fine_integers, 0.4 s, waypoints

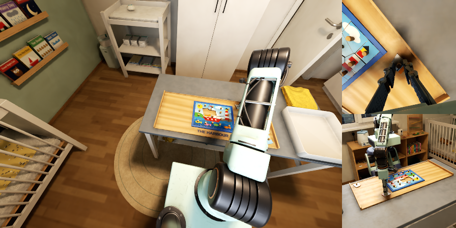R 614 -229 38, -1 0 -100, 91 -41 -1, 24. Base. Camera -11 149 726, 54 11 -83, 20 -98 0
61370,-22900,3804,-26365,-17024,79,2378,0,0,0

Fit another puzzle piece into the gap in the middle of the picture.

61384,-22904,3679,-26370,-17036,61,0,-3,1,-2
